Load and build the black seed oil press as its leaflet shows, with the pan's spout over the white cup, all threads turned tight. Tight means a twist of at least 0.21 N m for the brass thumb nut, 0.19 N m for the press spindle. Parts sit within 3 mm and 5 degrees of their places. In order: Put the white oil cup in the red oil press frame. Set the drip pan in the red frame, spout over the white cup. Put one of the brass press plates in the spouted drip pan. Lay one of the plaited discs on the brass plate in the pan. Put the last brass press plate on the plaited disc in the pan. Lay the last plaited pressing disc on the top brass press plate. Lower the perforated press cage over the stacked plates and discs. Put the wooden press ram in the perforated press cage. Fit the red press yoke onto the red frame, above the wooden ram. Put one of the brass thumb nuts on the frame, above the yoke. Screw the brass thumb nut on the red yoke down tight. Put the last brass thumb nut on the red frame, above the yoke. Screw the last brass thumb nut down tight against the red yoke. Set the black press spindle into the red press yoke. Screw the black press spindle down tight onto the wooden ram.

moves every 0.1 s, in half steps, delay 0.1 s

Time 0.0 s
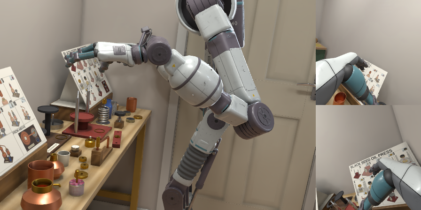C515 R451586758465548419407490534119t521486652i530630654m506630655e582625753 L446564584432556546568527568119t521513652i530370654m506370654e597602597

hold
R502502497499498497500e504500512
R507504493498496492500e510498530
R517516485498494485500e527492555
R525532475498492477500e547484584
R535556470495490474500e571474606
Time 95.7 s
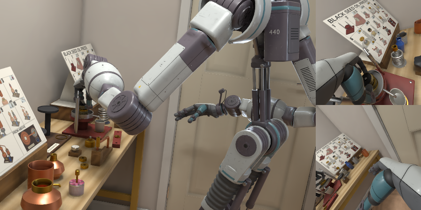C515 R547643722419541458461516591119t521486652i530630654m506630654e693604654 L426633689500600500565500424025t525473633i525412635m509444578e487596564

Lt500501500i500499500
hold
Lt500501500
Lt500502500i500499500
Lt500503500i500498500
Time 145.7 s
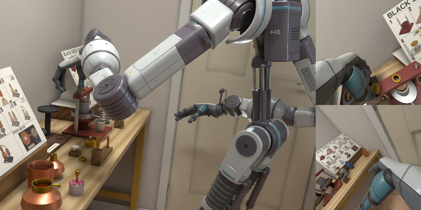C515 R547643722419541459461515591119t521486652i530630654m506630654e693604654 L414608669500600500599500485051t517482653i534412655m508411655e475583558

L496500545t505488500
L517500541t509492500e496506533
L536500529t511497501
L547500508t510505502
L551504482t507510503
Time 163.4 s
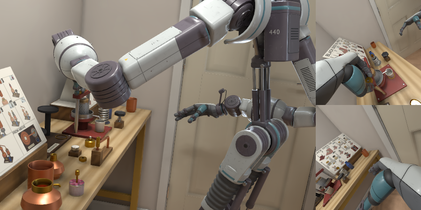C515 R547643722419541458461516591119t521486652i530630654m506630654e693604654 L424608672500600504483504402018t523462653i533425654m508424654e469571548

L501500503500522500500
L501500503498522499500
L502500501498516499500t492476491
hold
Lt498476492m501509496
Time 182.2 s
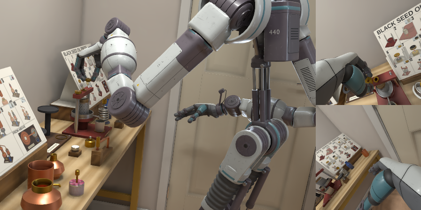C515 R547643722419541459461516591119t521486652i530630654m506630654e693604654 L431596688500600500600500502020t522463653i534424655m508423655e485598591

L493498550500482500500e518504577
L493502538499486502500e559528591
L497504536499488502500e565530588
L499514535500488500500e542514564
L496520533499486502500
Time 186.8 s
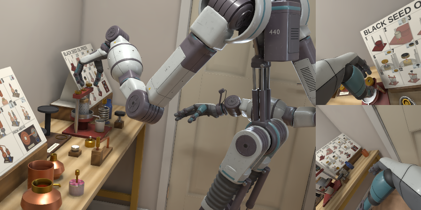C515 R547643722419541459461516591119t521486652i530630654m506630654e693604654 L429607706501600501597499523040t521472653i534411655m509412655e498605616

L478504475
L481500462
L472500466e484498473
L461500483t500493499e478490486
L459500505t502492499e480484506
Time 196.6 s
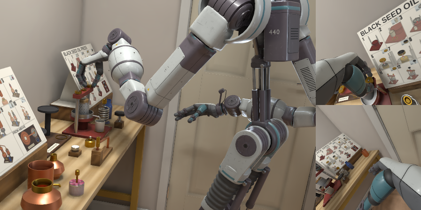C515 R547643722419541459461516591119t521486652i530630654m506630654e693604654 L430609706496600499600504505019t523463653i534423654m509424654e497605611

L500498500503536499500
L500498500500536500500
L502498501500536500500e480492457
L502498501501538498500
L500498500503538499500
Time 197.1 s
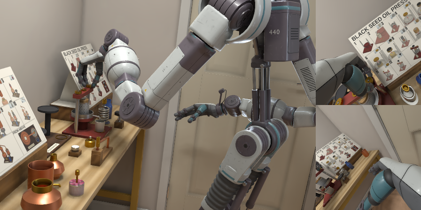C515 R547643722419541458461516591119t521486652i530630654m506630654e693604654 L430609706496600500596504472018t523462653i534423655m508424654e493604601

L502498501503536499500
L502498501500536500500t499476492
L502498501500536500500
L502498501501536498500
L502498501501538498500
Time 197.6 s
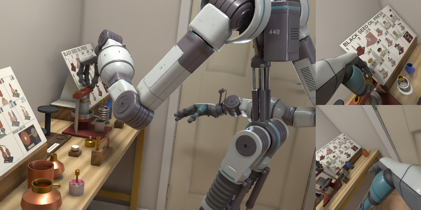C515 R547643722419541458461516591119t521486652i530630654m506630654e693604654 L429609706497600501581503442018t524462653i534423655m508425654e489601591

L502498501501538498500t497477492
L502498501503536499500
L502498501502532501500t495477492m501510496
L502500501500528500500
L502500501500526500500t493477492
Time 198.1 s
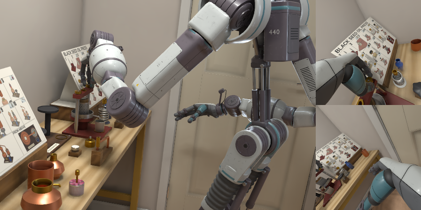C515 R547643722419541458461516591119t521486652i530630654m506630654e693604654 L429609706497600503559504419017t526462653i534424655m508425654e484597584

L503500502501524498500
L503500502501524498500
L503500502500526500500t490476492
L498500499500526500500
L498500499500526500500t491477491i499508497m500513495
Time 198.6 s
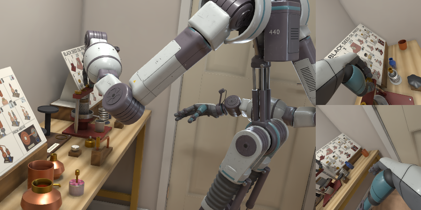C515 R547643722419541459461516591119t521486652i530630654m506630654e693604654 L430608707498600503540504408017t526462653i533426654m509423655e480594582

L497500498500524500500
L498500499501522498500
L498500499501516498500t489477491
hold
hold
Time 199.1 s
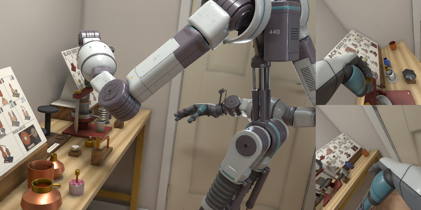C515 R547643722419541458461516591119t521486652i530630654m506630654e693604654 L430608706499600504522504403017t524462653i534426654m509423655e477591581

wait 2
Lt496488497i499504499m500507498
Lt501500500i500501500m500501500
Lt500501500i500499500m500499500
hold
Lt499500500i500499500m500499500
L500502500t499500500i500499500m500499500
Lt499504500i500495500m500495500
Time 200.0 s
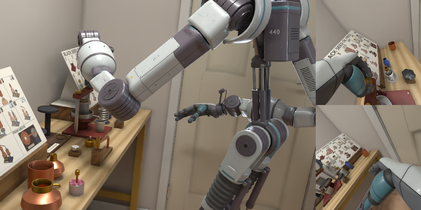C515 R547643722419541458461516591119t521486652i530630654m506630654e693604654 L430608706499600504521504402022t523464653i534424654m509420655e477591581

Lt499507500i500493500m500493499
Lt498508500i499493500
Lt498507500m500498499
Lt498505500m500501500
hold
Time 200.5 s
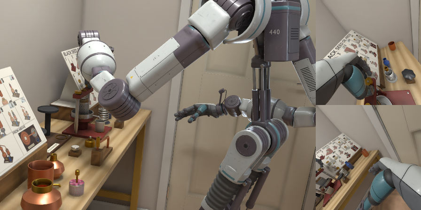C515 R547643722419541458461516591119t521486652i530630654m506630654e693604654 L430608707500600504521504402035t522471653i533416654m509414654e477591581

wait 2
Lt499501501
hold
L500502500498478499500
L500504500499438497500t499500501
L502504501501410498500
L502502501499396502500
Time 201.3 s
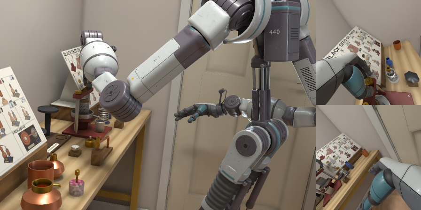C515 R547643722419541458461516591119t521486652i530630654m506630654e693604654 L430608706500600503540503408036t519471653i533416654m509415655e479593582

L502500504500406504500t502500500
L502498504500446504500t502498500
Lt501498499
hold
L498500499499500502500
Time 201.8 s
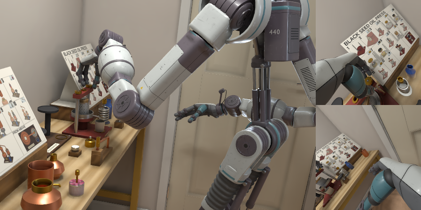C515 R547643723419541458461516591119t521486652i530630654m506630654e693604654 L430609707498600502585503448034t521470654i533416654m509415655e489602592

hold
hold
hold
hold
Lt500498500i500501500m500503500
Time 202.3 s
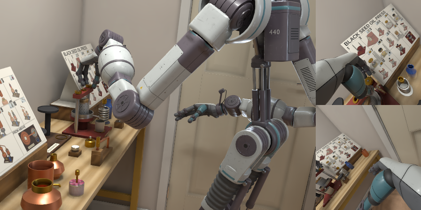C515 R547643722419541458461516591119t521486652i530630654m506630654e693604654 L430609707497600502585504448034t521469653i533416654m509415655e489602592

Lt500496500i500503500m500505500
Lt500496500m500505500
Lt500496500i500504500m500505500
Lt500496500i500504500m500505500
Lm500501499
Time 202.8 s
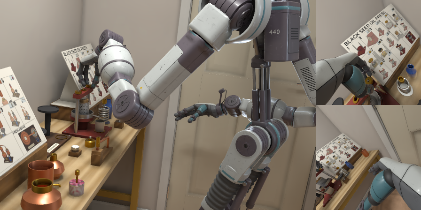C515 R547643722419541458461516591119t521486652i530630654m506630654e693604654 L430609707497600502585504448025t521465653i533419654m509420655e489602592

Lt500501500i500504500m500500499
L500502500i500504500
Lt500499500i500499500
Lt501489498i499503499m500505499
L500500500500504500500t502482495i499506498m500508497
L500498500500516500500t502482495i499508498m500509497
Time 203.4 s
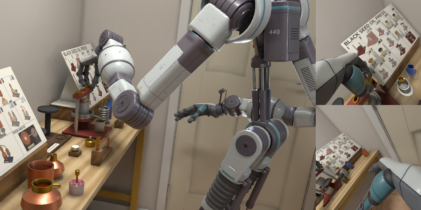C515 R547643722419541458461516591119t521486652i530630654m506630654e693604654 L430609707497600502585503448021t521463653i533423654m509421654e489602592

L498498499500524500500t502482495
L498498499500526500500t501483495i499508497
L500498500500526500500t500482495m499508497
L499498502501526498500t499481494i499509497m499509497
L500498500503526499500t498478493i498511497m500509496
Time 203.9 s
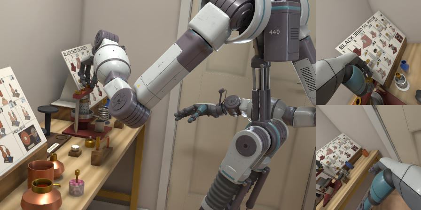C515 R547643722419541458461516591119t521486652i530630654m506630654e693604654 L430609706497600502572503431019t524462653i534423654m508423654e486599588

L500498500502526501500t498476492i498512497m500510496
L502498501500520500500t497476492
L501500503501510498500t496476492i498512496
Lt495477492
L501500503500502500500
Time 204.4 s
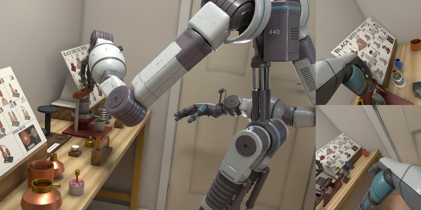C515 R547643722419541459461516591119t521486652i530630654m506630654e693604654 L429609706498600503561503421017t526461653i533423654m508424654e483597584

hold
Lt493476492
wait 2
L502500501500510500500
L502500501500520500500t492476491i499511496m501509496
L501500503502522501500
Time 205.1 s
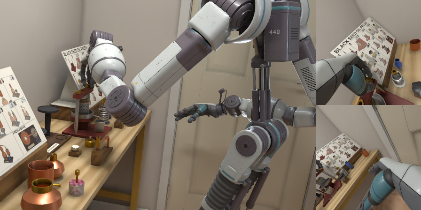C515 R547643722419541458461516591119t521486652i530630654m506630654e693604654 L430609706498600502559503419017t526461653i533424654m508424654e482596584

L501500503502522501500
Lt490477492i498510497
L497500501500506500500
hold
Lt490477491i499507498m500512495
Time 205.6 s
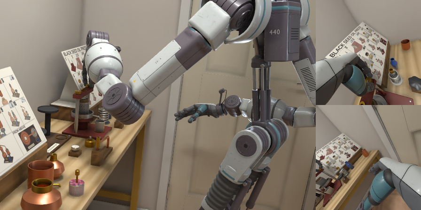C515 R547643722419541459461516591119t521486652i530630654m506630654e693604654 L430609707498600503547503412017t525461653i534426654m509422654e480594582

hold
hold
L497500498500510500500
L497500498500518500500
L496500500500520500500
L496500500500518500500t489477491i499506498
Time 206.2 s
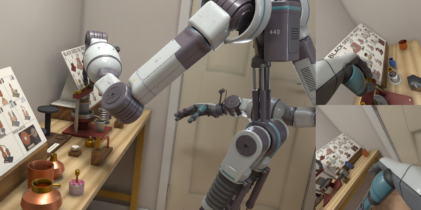C515 R547643722419541459461516591119t521486652i530630654m506630654e693604654 L430609707499600503542504409017t525461653i534426654m509422654e479593581

L494500499500512500500
hold
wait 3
Lt494488496i499502499m500507497
Lt499500500i500501500m500501500
Lt500501500i500499500m500499500
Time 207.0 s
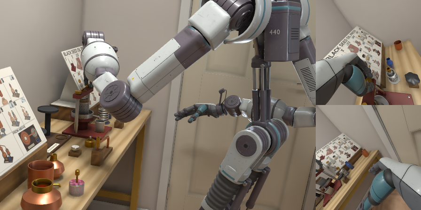C515 R547643722419541459461516591119t521486652i530630654m506630654e693604654 L430608707499600504535504406017t526461653i534427653m509422654e478592581

hold
Lt498500500i500499500m500498500
Lt498501500i500499500
Lt497504500i500494500m500495500
Lt495508499i500488500m500493499
Lt494508500i499488501m500495500
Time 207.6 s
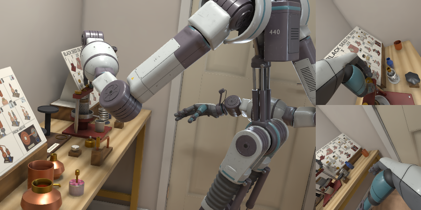C515 R547643722419541458461516591119t521486652i530630654m506630654e693604654 L430608707499600504534504406026t526466653i534422654m509418655e478592581

Lt494507500i500494501
Lt495505500
Li500501500
L500496500t498502500
L500488500t499500500
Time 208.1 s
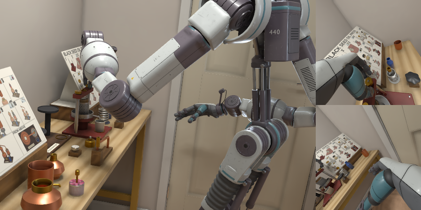C515 R547643722419541458461516591119t521486652i530630654m506630654e693604654 L430608707499600503534503406040t519474653i534414655m509414655e478592581

L506482501t501503500i500496500m500495500
L515486502t503505500i500492500m500492500
L533498507t503508500i500489500m500489500
L553514510i500491500m500492500
L570528513506500506500
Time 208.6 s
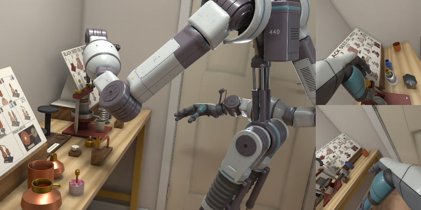C515 R547643722419541458461516591119t521486652i530630654m506630654e693604654 L434606708499600503534504406055t521480653i534405655m509404655e478592581

L582538516513498513500m500498500
L590544518513498513500
L592548522
L584552524497498498500
L573558527486498489500
